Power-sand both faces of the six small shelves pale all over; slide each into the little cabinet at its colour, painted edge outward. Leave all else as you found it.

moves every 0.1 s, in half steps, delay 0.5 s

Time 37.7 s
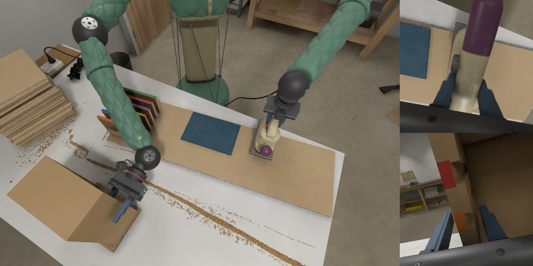C560 R432660273455500411411499545050e401609428 L574670360500600500594500466034e647591463

R485494597511522469500
R446492611520538449500
R424490617525546438500e428502536
R421490620527548433500e429502537
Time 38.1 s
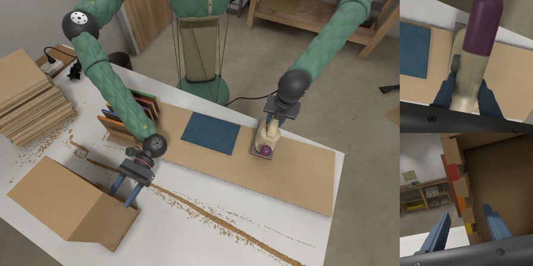C560 R439660288455500411411500545054e393604430 L574669360500600500594500465034e647591463

R425488623528550430500e428508542
R428490626529550432500e426516547
R433488622528550435500e430514550
R436490623527550433500
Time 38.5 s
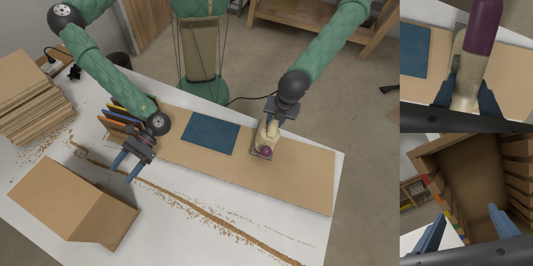C560 R431659310441527424426519565070e376602438 L574669360500600500594500465034e647591463

R439482622527548433500
R439482626528550430500
R442480623529550432500e425516580
R446478617528546435500e430512582
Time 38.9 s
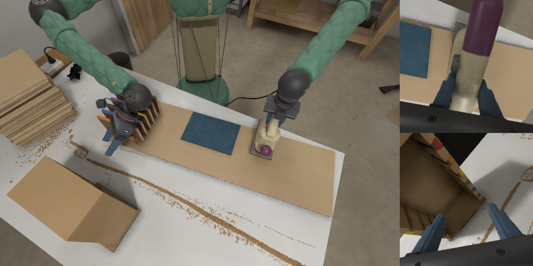C560 R418657333441564451461531587070e362601447 L573669360500600500594500465034e647590463

R461480589521536451500e450512563
R476486559514524466500e474512537
R492492529508512484500
hold
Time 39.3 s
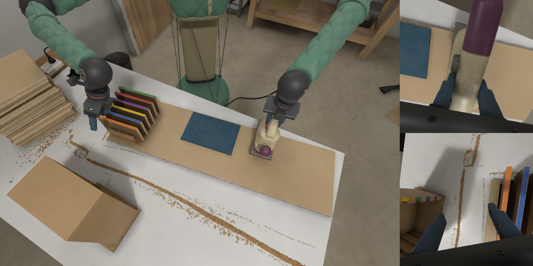C560 R403653362474596486514518597070e337605469 L573669360500600500594500465034e647591463

hold
hold
hold
hold
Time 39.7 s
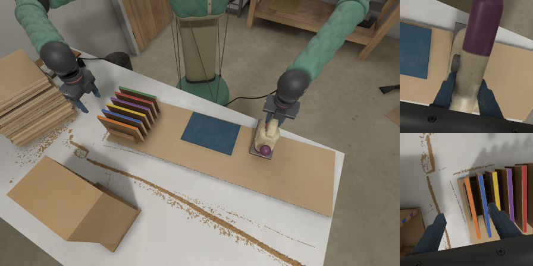C560 R397651375498600499534501594070e329606480 L573669360500600500594500466034e647591463

R500496504499500498500
hold
R502496504
hold
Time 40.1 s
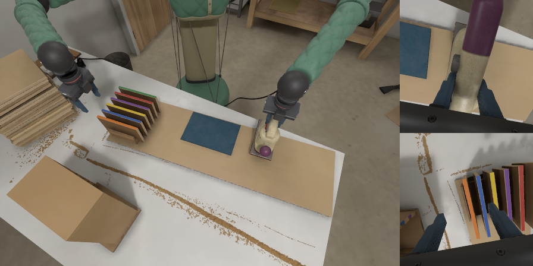C560 R397651375499600500534500594070e328606482 L573669360500600500594500465034e647591463

hold
hold
R509506501500500500494
R518522497500500500477
